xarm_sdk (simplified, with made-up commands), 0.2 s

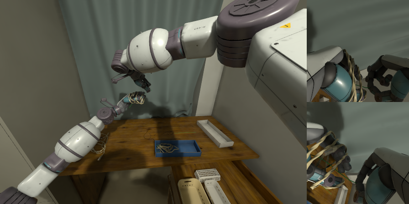R 817 21 578, 1 -65 -76, 100 -3 4, 0, tips 23 51 133, 29 64 135, 9 56 79. L 818 76 547, 0 -95 30, -100 0 0, 23, tips 21 -36 153, 30 -80 155, 6 -80 155. Base. Head 0 23. Camera 178 1 771, 92 0 -39, 0 -100 0
right.set_servo_cartesian([816.7, 21.0, 578.1, 177.3, 40.1, 86.6])
right.set_gripper_position(0)
right.move_thumb(23.1, 51.1, 133.4)
right.move_index(28.7, 63.8, 135.0)
right.move_middle(8.8, 56.2, 78.9)
left.set_servo_cartesian([818.4, 76.1, 547.0, -0.9, -72.4, 90.6])
left.set_gripper_position(166)
left.move_thumb(21.4, -36.2, 153.3)
left.move_index(29.9, -79.6, 154.9)
left.move_middle(5.8, -80.2, 155.0)
base.move(0.0, 0.0, 0.0)
head.move(0.0, 22.8)

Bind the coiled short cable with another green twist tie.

right.set_servo_cartesian([817.6, 14.6, 563.9, 179.4, 34.2, 89.4])
right.move_thumb(26.8, 68.4, 123.0)
right.move_index(31.4, 48.5, 125.0)
right.move_middle(8.8, 55.6, 78.8)
left.set_servo_cartesian([818.4, 75.1, 548.9, -1.0, -72.5, 90.7])
left.set_gripper_position(356)
left.move_thumb(24.0, -17.7, 153.8)
left.move_index(29.7, -84.4, 155.4)
left.move_middle(6.0, -90.2, 156.0)
